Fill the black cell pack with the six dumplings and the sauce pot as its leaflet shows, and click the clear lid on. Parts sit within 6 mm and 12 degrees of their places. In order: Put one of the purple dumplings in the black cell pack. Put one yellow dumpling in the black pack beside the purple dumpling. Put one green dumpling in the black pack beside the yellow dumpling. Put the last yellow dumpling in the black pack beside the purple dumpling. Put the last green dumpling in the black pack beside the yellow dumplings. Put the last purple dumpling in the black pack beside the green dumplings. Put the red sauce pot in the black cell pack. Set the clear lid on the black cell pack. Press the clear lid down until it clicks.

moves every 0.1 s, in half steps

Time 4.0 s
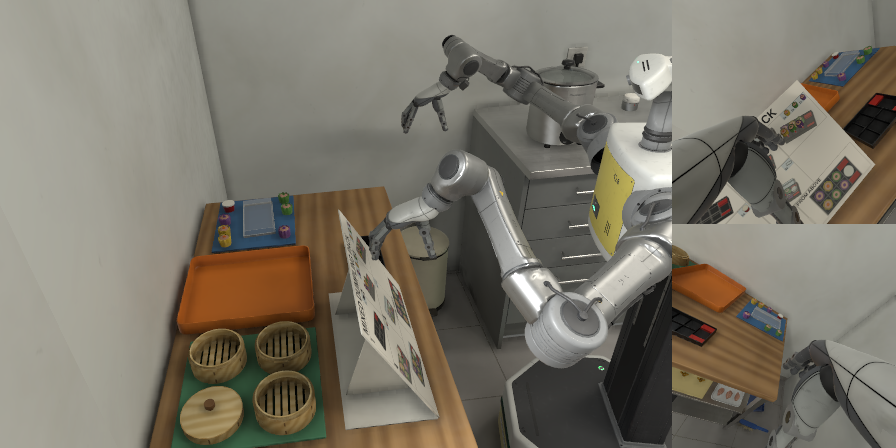C533 R561661632500600500401500514104t509490633i525612635m507613635r489613631e649647676 L527669482500600500599500486104t509510633i525388635m507387635r489387631e587659406

R502498499 L502498499
R502496499 L502496499
R502488499e496492499 L502488499e497494503
R503478497e496482499 L503478497e499482503
R503468497e496472499 L503470497e500470500
R504460499e496464499 L503462497e498462501
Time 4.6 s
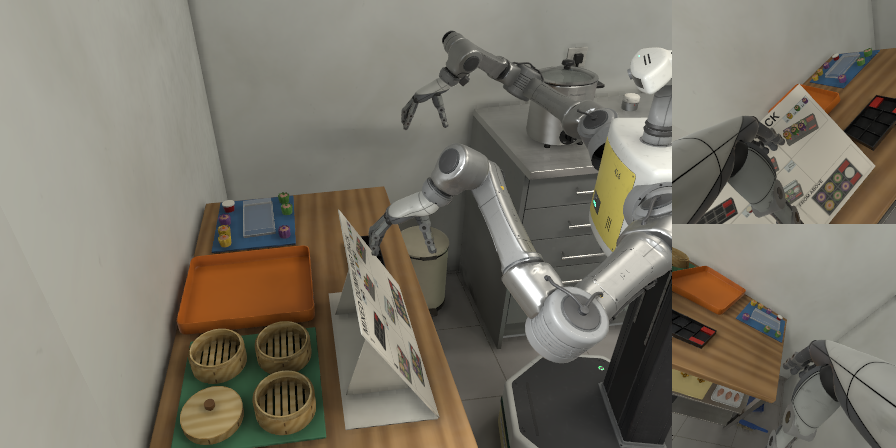C533 R561657632500600500401500514104t509490633i525612635m507613635r489613631e649643676 L527665482500600500599500486104t509510633i525388635m507387635r489387631e587655406

R502452499e493460498 L502452499e497458503
R502444499e491454497 L502444499e496452506
R502444499e493454498 L502444499e496452506
R504446499e493454498 L502448499e497454503
R504452499e496456499 L504452499e499456503
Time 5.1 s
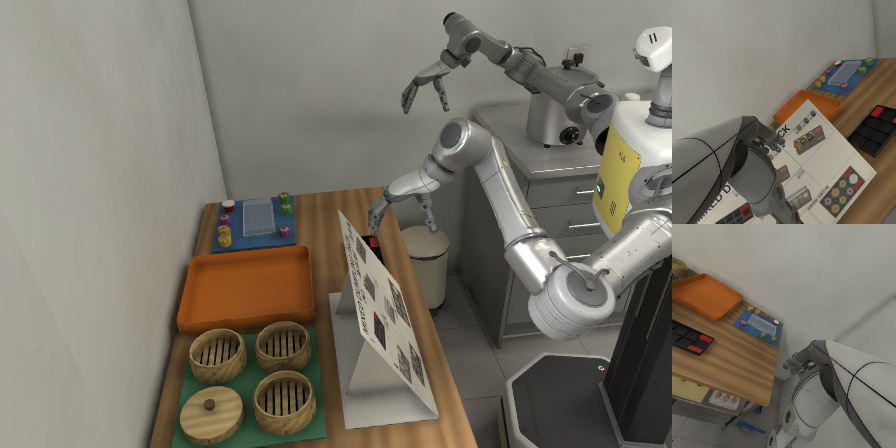C533 R561644632500600500401500514104t509490633i525612635m507613635r489613631e649630676 L527652482500600500599500486104t509510633i525388635m507387635r489387631e586642406

R501456497e496458499 L503454497e498456501
R501460497e493462498 L501458497e499462503
R502456499e495462497 L502458499e499462504
R502456499e496462499 L502458499e499462503
R504456499e496460499 L504456499e499460503
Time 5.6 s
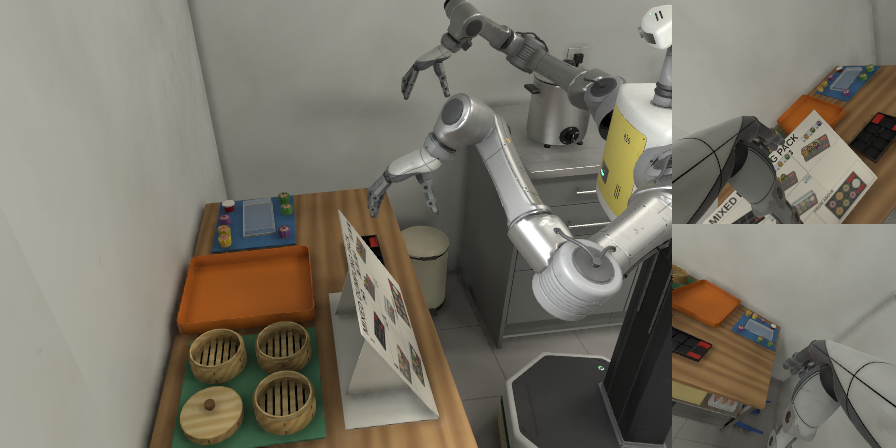C533 R561633632500600500401500514104t509490633i525612635m507613635r489613631e649619676 L527640482500600500599500486104t509510633i525388635m507387635r489387631e586631406

R504454499e496458499 L504454499e499456503
R504452499e496456499 L503452497e499456503
R503452497e493456498 L501452497e499456503
R501450497e493456498 L502452499e497454503
R502456499e493460498 L502456499e497458503
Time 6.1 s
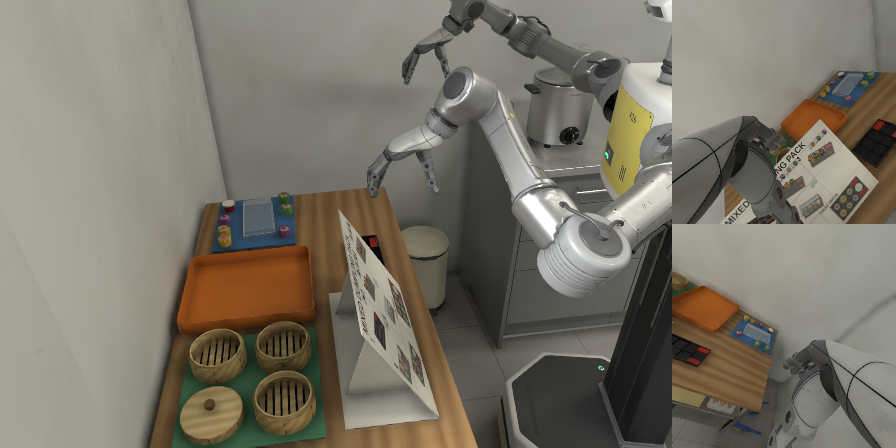C533 R561620632500600500401500514104t509490633i525612635m507613635r489613631e649607676 L527628482500600500599500486104t509510633i525388635m507387635r489387631e586619406

R502456499e496460499 L501456497e499460503
R504454499e496458499 L502454499e499458503
R504450499e493454498 L504452499e499456503
R504452499e493456498 L504454499e499458503
R501452497e493456498 L503452497e499456503
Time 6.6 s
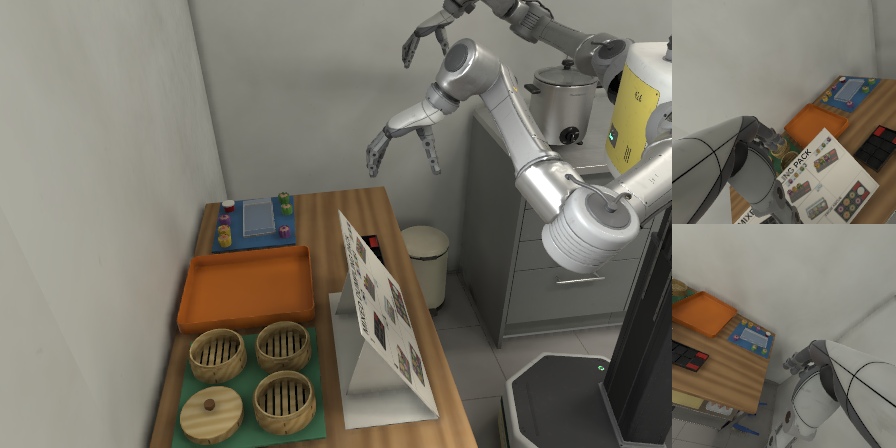C533 R561608633500600500401500514104t509490633i525612635m507613635r489613631e649595676 L527616482500600500599500486104t509510633i525388635m507387635r489387631e586607406

R501456497e496458499 L501456497e499456503
R504462499e498460501 L502462499e500460500
R504472499e498470501 L504472499e500472500
R504482499e496484499 L504482499e497484503
Re493498498
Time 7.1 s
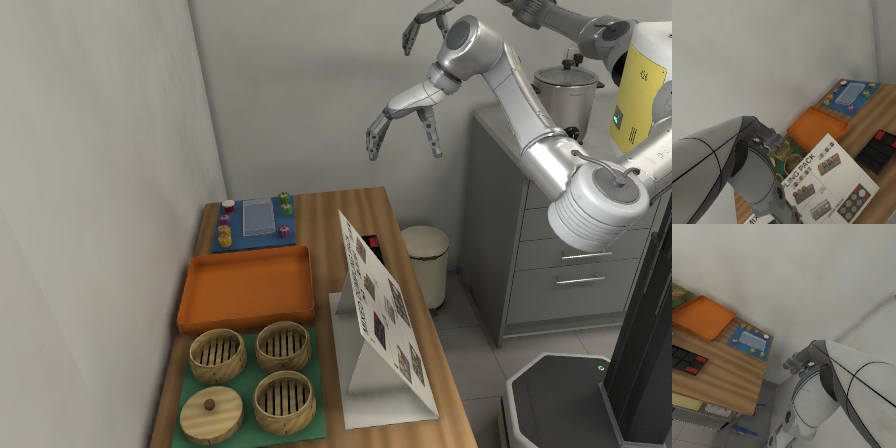C533 R561600632500600500401500514104t509490633i525612635m507613635r489613631e650585676 L527608482500600500599500486104t509510633i525388635m507387635r489387631e587598406

R501496497
hold
hold
R504496499
hold
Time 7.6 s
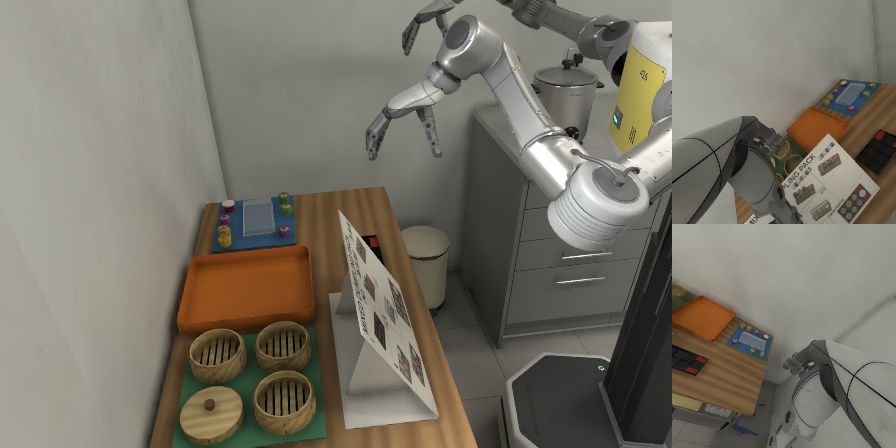C533 R561600632500600500401500514104t509490633i525612635m507613635r489613631e649586676 L527608482500600500599500486104t509510633i525388635m507387635r489387631e587598406

B505496505
B512490513
B520484522
B528478530
B536472538
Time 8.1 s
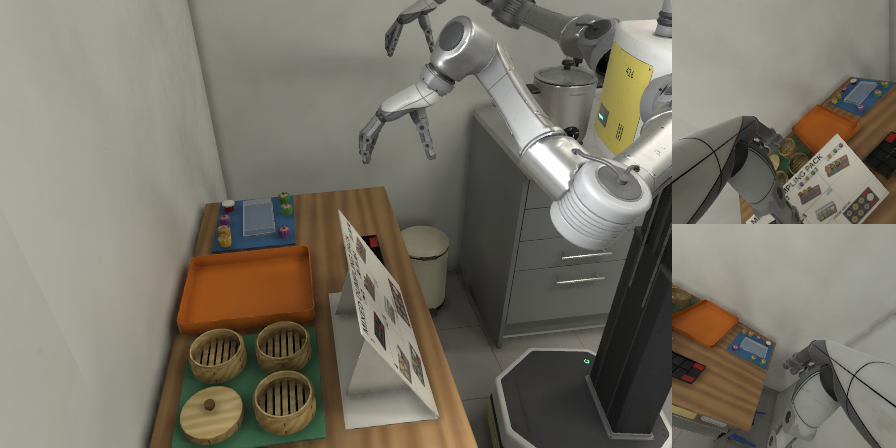C533 R545600631500600500400500507104t509490633i525612635m507613635r489613631e633586680 L522608478500600500600500493104t509510633i525388635m507387635r489387631e587598407

B542468544
B547464549
B551462554
B553460557
B554459558
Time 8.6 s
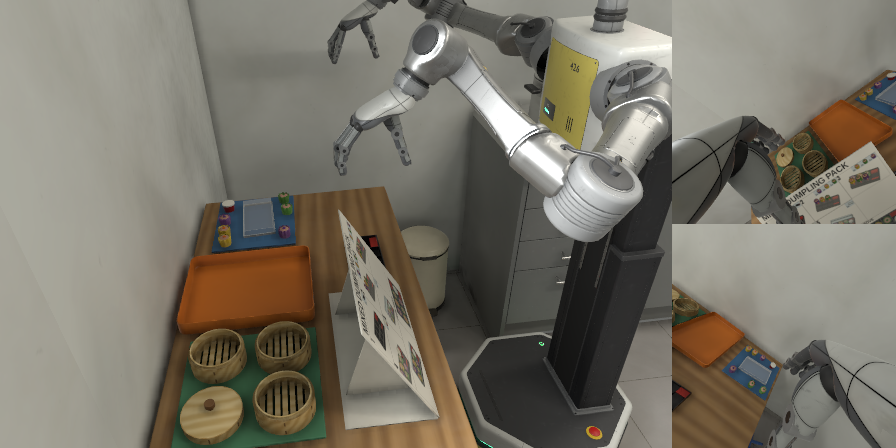C533 R503600624500600500401500488104t509490633i525612635m507613635r489613631e582586689 L509608470500600500599500512104t509510633i525388635m507387635r489387631e587598411

B555459558
B553460556
B550462553
B545466548
B540469542
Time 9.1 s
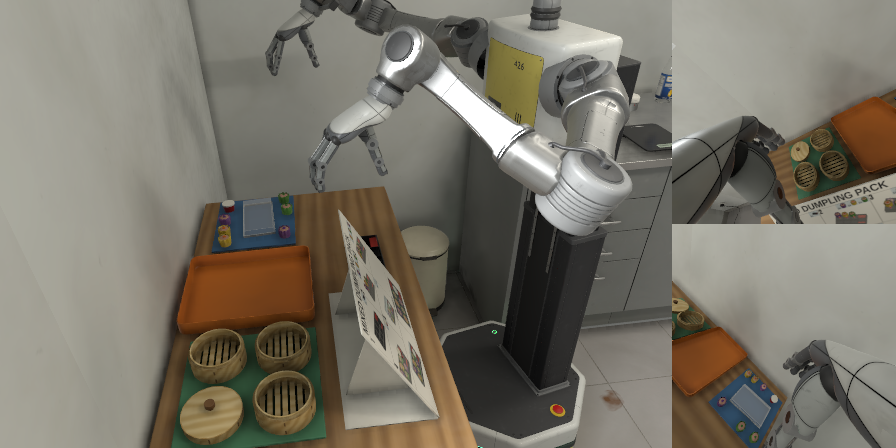C533 R462601608500600500405500469104t509490633i525612635m507613635r489613631e527585687 L498608458500600500595500531104t509510633i525388635m507387635r489387631e586597416

B533474536
B526479529
B518486520
B510492510
hold
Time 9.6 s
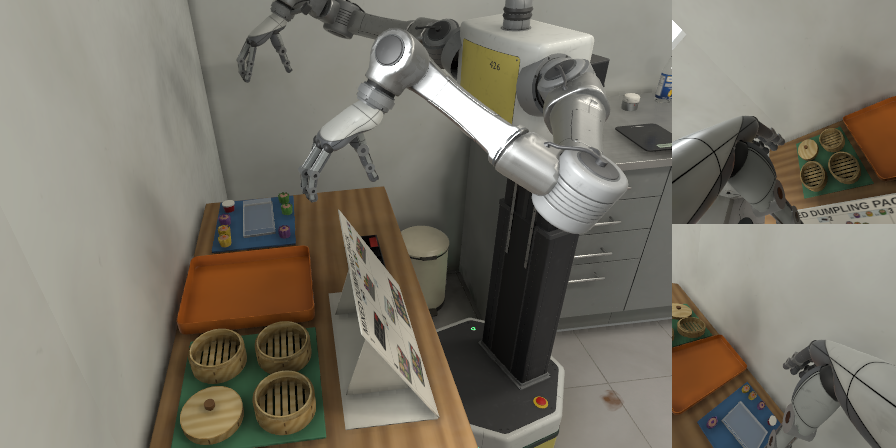C533 R447600600500600500408500462104t509490633i525612635m507613635r489613631e502585682 L495608453500600500592500538104t509510633i525388635m507387635r489387631e586597418

hold
hold
hold
hold
hold
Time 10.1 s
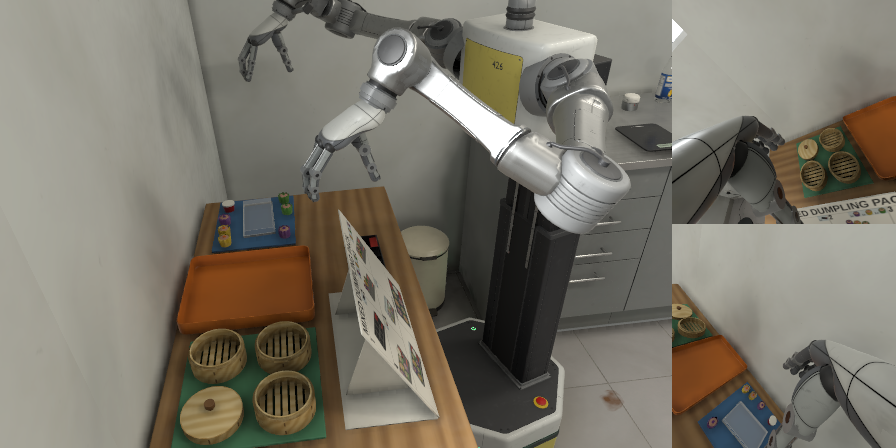C533 R447600599500600500408500462104t509490633i525612635m507613635r489613631e501586682 L495608453500600500592500538104t509510633i525388635m507387635r489387631e585598418

hold
hold
hold
Rm500499500
Ri497500500m499484499r500491501
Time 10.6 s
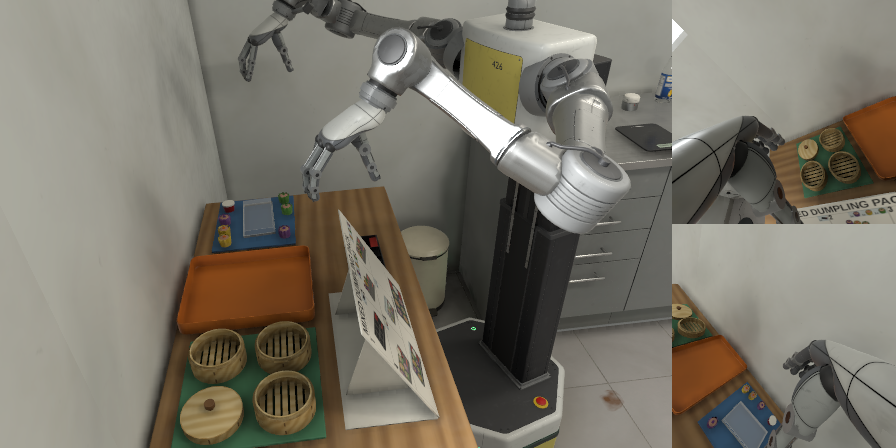C533 R448600600500600500408500462104t509490633i525612635m506611635r489613631e501585682 L495608453500600500592500538104t509510633i525388635m507387635r489387631e585597418

Ri494500500m498457486r499460495
Ri493500499m500443462r500435467
Ri495500499m501457450r501446447
Rm502481463r502476454
Rr501496477
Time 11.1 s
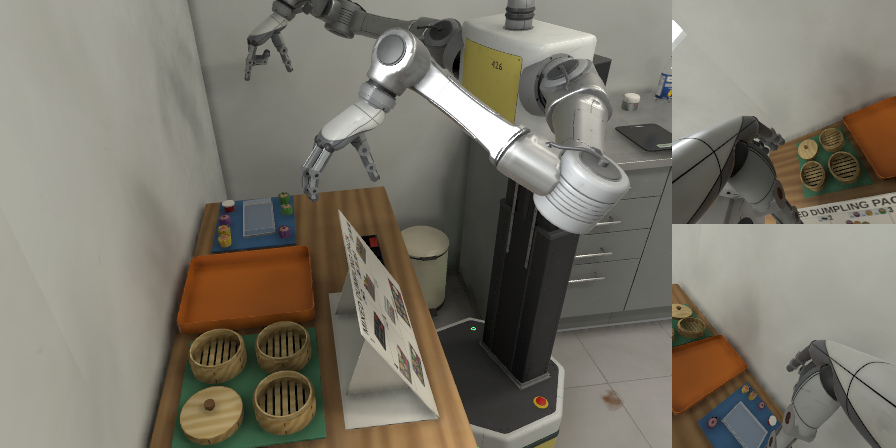C533 R448600600500600500408500462074t509490633i517612634m506547583r489543579e501585682 L495608453500600500592500538104t509510633i525388635m507387635r489387631e585597418

Rr500499492
Rm500500499r500501495
Rr500501496
hold
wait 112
R504500499
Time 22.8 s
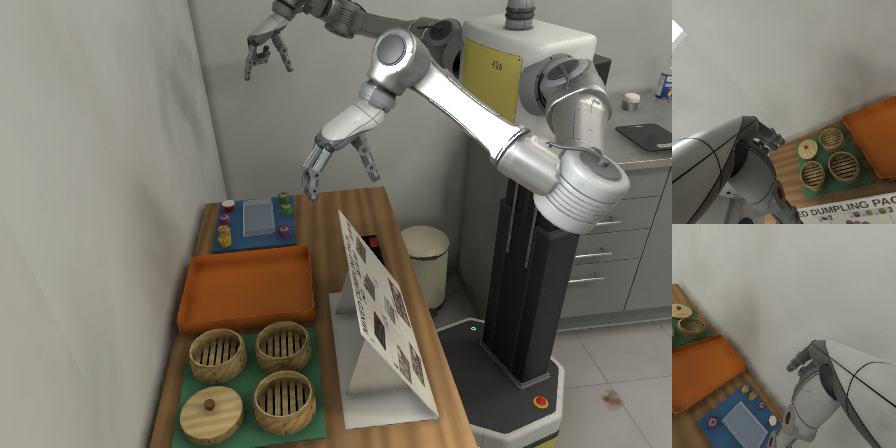C533 R447600600500600500408500462074t509490633i517612634m506547581r489543571e501585682 L495608453500600500592500538104t509510633i525388635m507387635r489387631e585597418

R507504496497500497500
R512512486493500492500
R521520474487500485500e494514496
R530530463480500477500e494518496
R542538455475500468500e491530492
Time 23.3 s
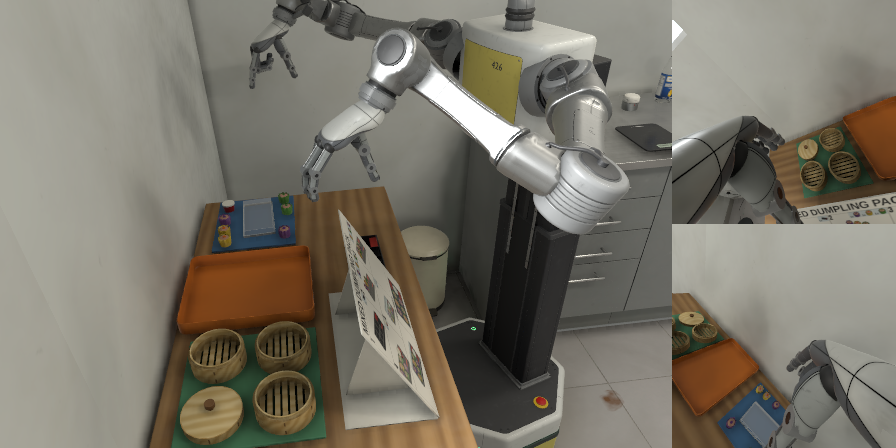C533 R452605594510599491408506462074t509490633i517612634m506547581r489543571e501588682 L495608453500600500592500538104t509510633i525388635m507387635r489387631e585598418

R550540446470502459500e489538493
R559542441465506450500e493540492 Le496502501
R565538435460510439500e493546492
R569530434456514428500e495554491
R567518434455520418500e497558490
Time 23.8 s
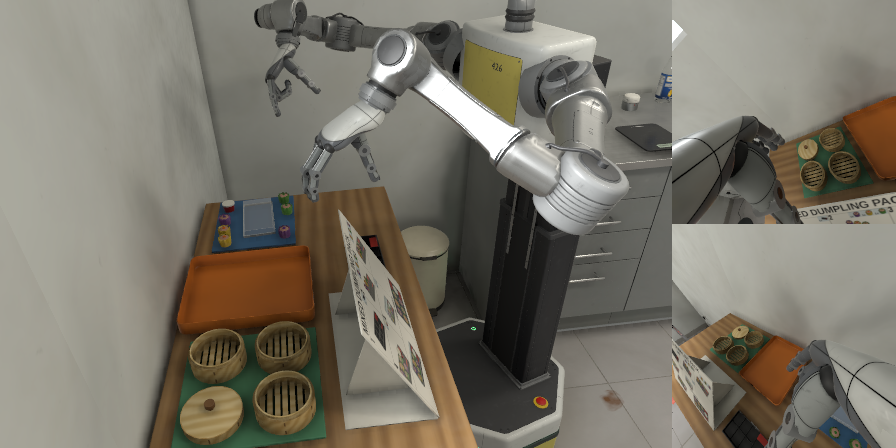C533 R468614577552575459416537461074t509490633i517612634m506547581r489543571e500598681 L495608453500600500592500538104t509510633i525388635m507387635r489387631e585598418

R560506437454526408500e502562493
R544500442456532396500e506574494
R520494452459538385500e510576493
R493496460462542376500e517580495
R464506472467544366500e521584493
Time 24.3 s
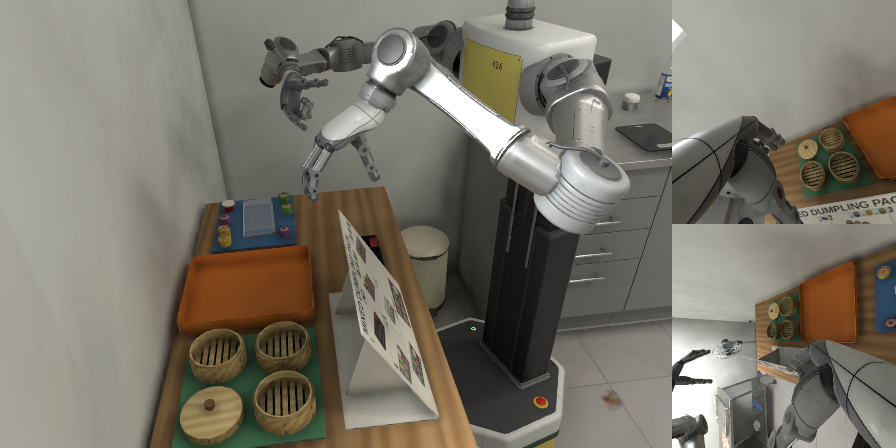C533 R477610561565489425464583457074t509490633i517612634m506547581r489543571e502615680 L495608453500600500592500538104t509510633i525388635m507387635r489387631e585597418

R434526485473546357500e528586495
R408556496478550347500e535584497
R388592504483556335500e539580498
R380626511488560325500e541574497
R394642515494558330500e535558497
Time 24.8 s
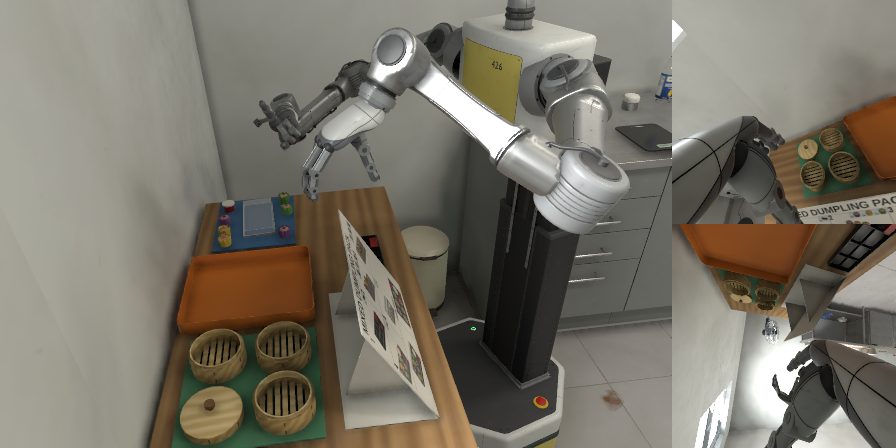C533 R447626560464447424553556436074t509490633i517612634m506547581r489543571e511635680 L495608453500600500592500538104t509510633i525388635m507387635r489387631e585597418

R422632512497554348500e522536497
R449608510502552367500e510518497
R472584511503550386500
R488566516503548398500
R502556520502548407500e490494495
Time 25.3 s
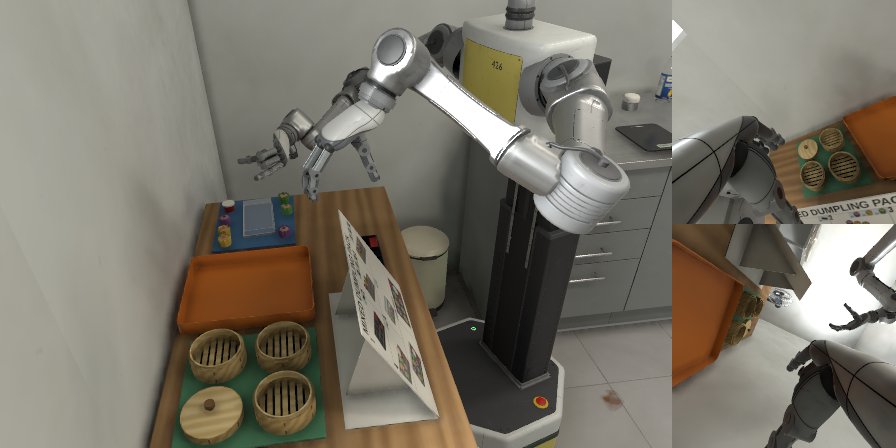C533 R431657564414526456543489410074t509490633i517612634m506547581r489543571e514640679 L495608453500600500592500538104t509510633i525388635m507387635r489387631e585597418

R512550524500550414500e490494495 L503498501
R517544528499552418500e487492494
R521540533498552423500e487490494
R522536537496552428500e488490495
R523532539495554432500e488488495
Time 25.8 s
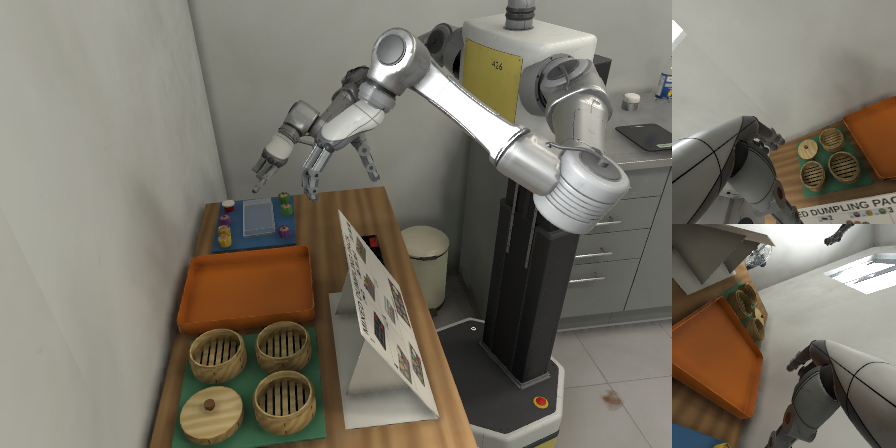C533 R436672573443581488484475405074t509490633i517612634m506547581r489543571e512638679 L495608453500600500592500538104t509510633i525388635m507387635r489387631e585598418

R520528538494552437500
R520522536494548443500
R518516530497542451500
R516510524497536459500
R514506519498530467500
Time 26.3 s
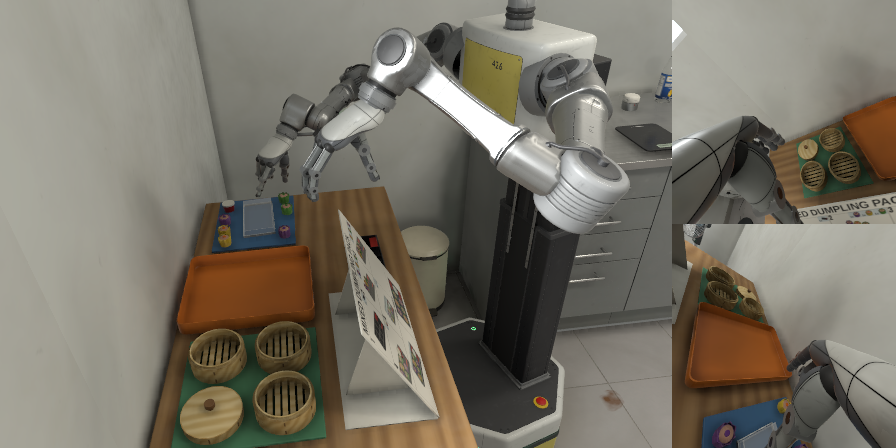C533 R443679582487599499437490423074t509490633i517612634m506547581r489543571e511636679 L495608453500600500592500538104t509510633i525388635m507387635r489387631e585597418

R513502515499522477500e491490497
R509500510500514485500
R506500504
hold
hold
hold
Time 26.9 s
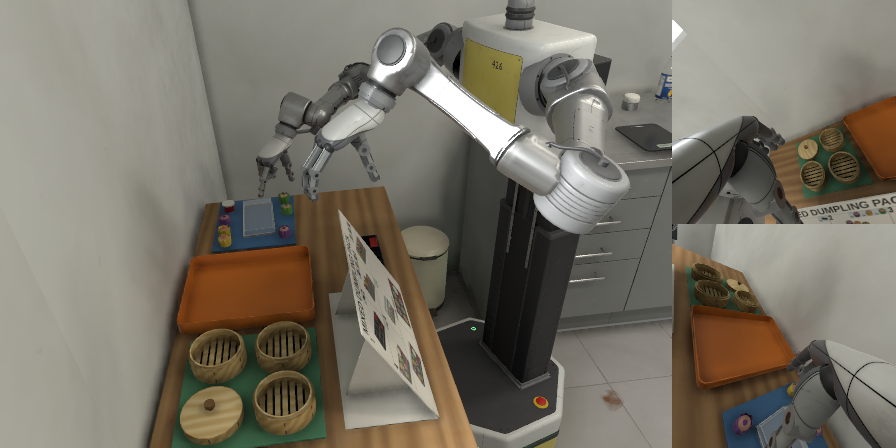C533 R445680584499600498428498430074t509490633i517612634m506547581r489543571e510635679 L495608453500600500592500538104t509510633i525388635m507387635r489387631e585597418

R503498501
R504496501
hold
hold
R503498501
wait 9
R503518501t501505501i500492502
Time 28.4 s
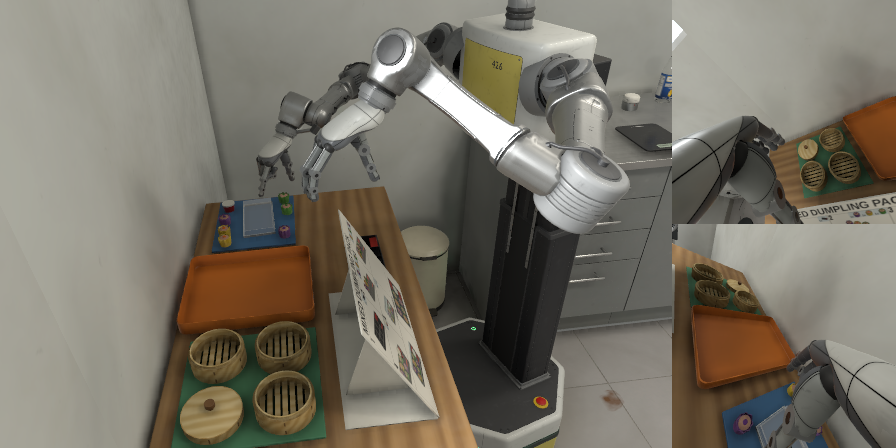C533 R445679585498600498428498430073t509490633i517612634m506547581r489543571e510635679 L495608453500600500592500538104t509510633i525388635m507387635r489387631e585597418

R503540501t501508501i499488502
R503566501502500499500t502510500i500487501
R502584499t502510500i500489500
R502594499t502510500i500490500
R502590499t502510500i500490500
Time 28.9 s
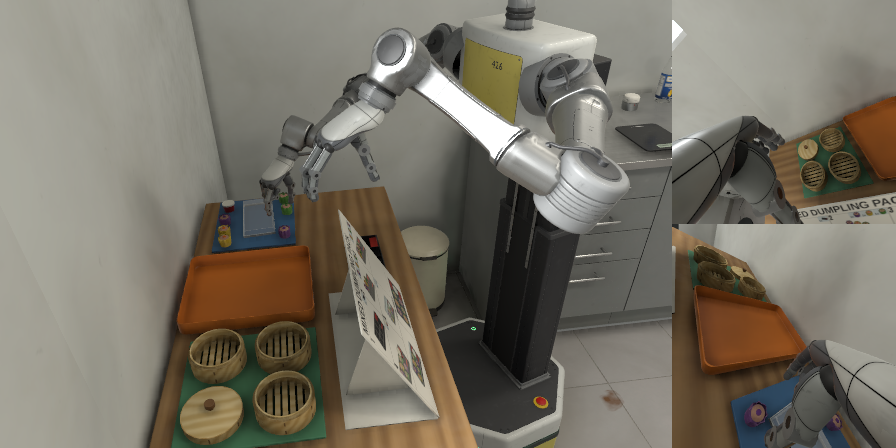C533 R445700585499600499428499430047t511506634i516592636m506547581r489543571e514644676 L495608453500600500592500538104t509510633i525388635m507387635r489387631e585597418

R504570501t502510500i500489500
R504546501t502510500i500496500
R503522501t502509500i500496500
R503510501t500502500i500497500
Rt500501500
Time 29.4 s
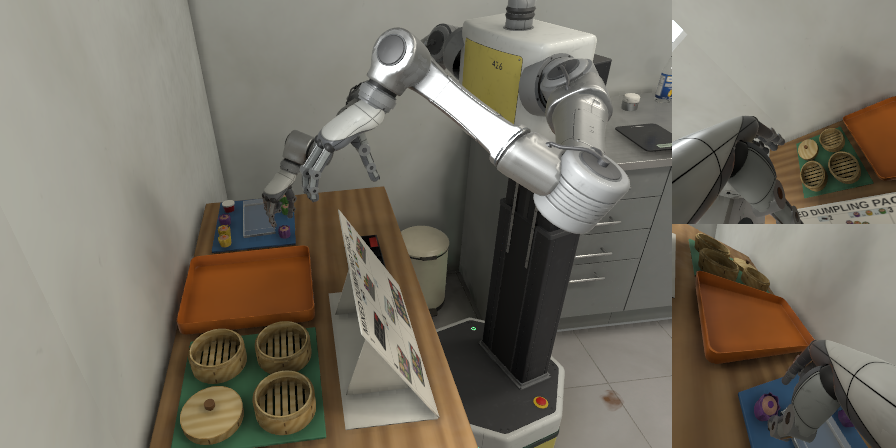C533 R445709585499600499428499430031t513518634i516583636m506547581r489543571e517650673 L495608453500600500592500538104t509510633i525388635m507387635r489387631e585597418

Rt500501500
Rt500502500i500495499m500500499
Rt501509499i501489498m500500497r500500498
Rt500501500i500501500m501500500r500500501
Rm500500501r500500501
Rr500500501
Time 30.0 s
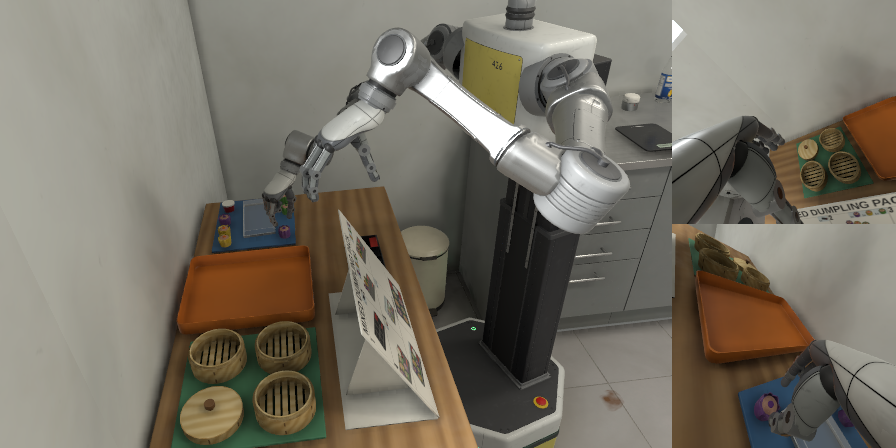C533 R445709585499600499428499430026t514521634i517580635m507547580r489543572e517650673 L495608453500600500592500538104t509510633i525388635m507387635r489387631e585597418

hold
R502500499
R502512499
R502526499
R502532499498500501500
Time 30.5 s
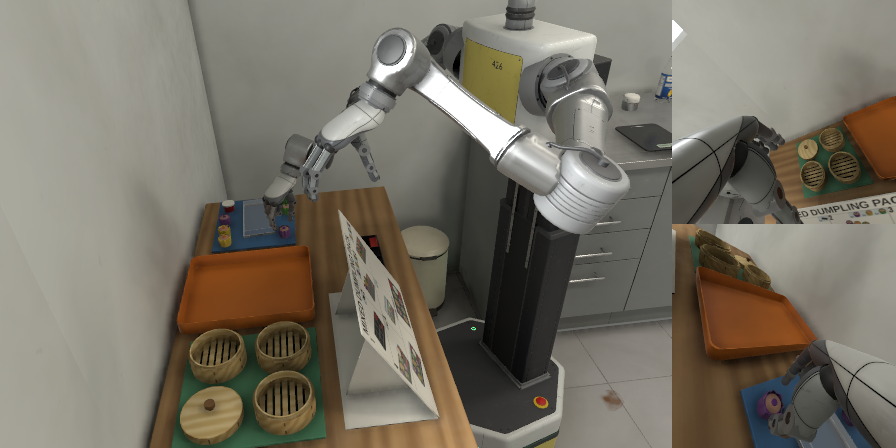C533 R445713585499600499428499430028t514520634i517582635m507547580r489543572e517651672 L495608453500600500592500538104t509510633i525388635m507387635r489387631e585597418

R502530499
R503524501
R503516501
R503508501
hold
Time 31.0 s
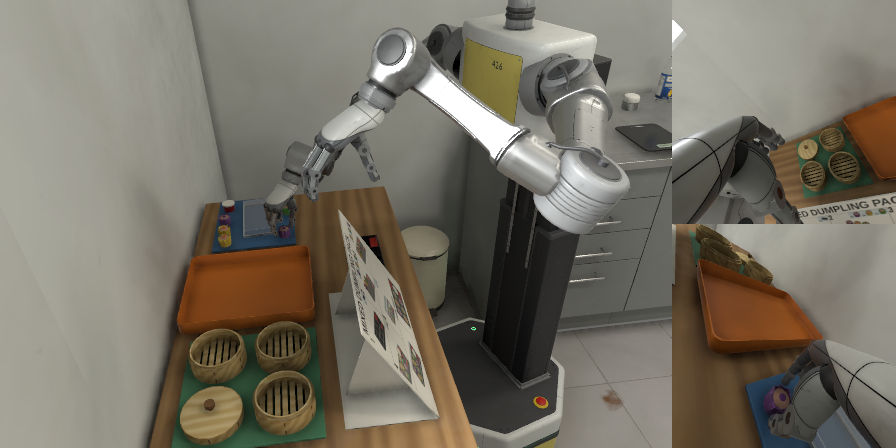C533 R445718585499600498428498430028t514520634i517582635m507547580r489543572e519654671 L495608453500600500592500538104t509510633i525388635m507387635r489387631e585597418

hold
R502498499
Rt501503500i500499500
Rt501506500i500495500
hold
Rt501504500i500495500
Rt501503500i500495500
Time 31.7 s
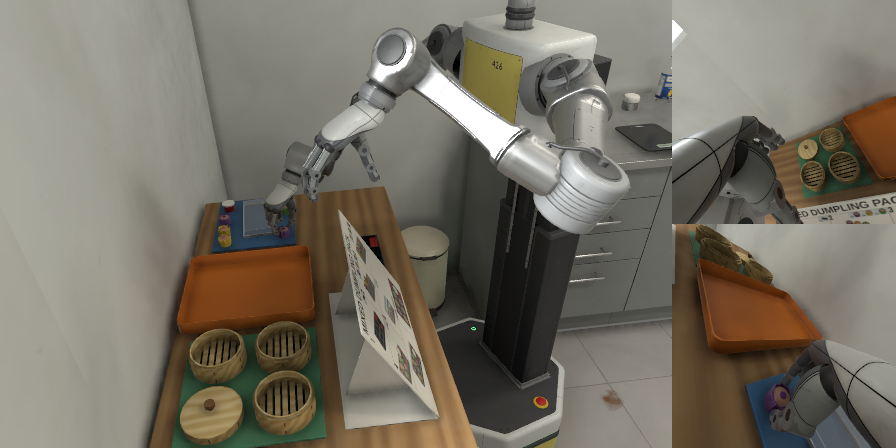C533 R445718585499600498428498430020t514525634i517577636m507547580r489543572e519654671 L495608453500600500592500538104t509510633i525388635m507387635r489387631e585597418

Rt500499500i500495500
Rt500502499i500497499
Rt500508498i500494498m500500498r500500498
Rt501513498i501491498m500500496r500500497
Rt501511498r500500497
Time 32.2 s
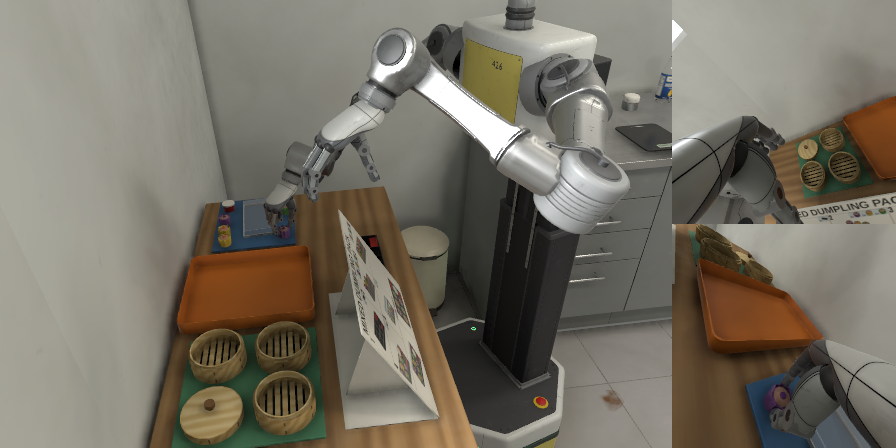C533 R445718585499600498428498430018t515527634i517575635m507547577r489543569e519654671 L495608453500600500592500538104t509510633i525388635m507387635r489387631e585597418

R503494501t500511498i501490498m500500497r500500497
R503476501t500510498i501489498m500500497r500500497
R504454499t500510498m500500497r500500497
R515430487t500510498m500500497r500501497
R533420473500498500500t500510498m500500497r500501497
